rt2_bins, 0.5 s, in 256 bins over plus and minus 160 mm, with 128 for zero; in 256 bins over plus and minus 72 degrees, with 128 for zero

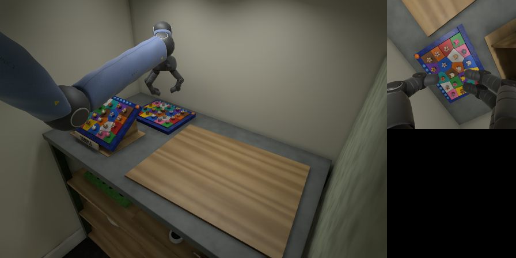R 899 -330 140, 0 1 -100, -54 84 1, 48, tips 0 -36 159, 15 34 160, -15 35 160. Base. Camera -20 -671 563, 82 18 -54, 23 -97 2

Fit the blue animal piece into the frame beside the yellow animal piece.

0 132 123 134 128 128 128 175 128 128 128 128 128 128 128 128 128 128 128 128
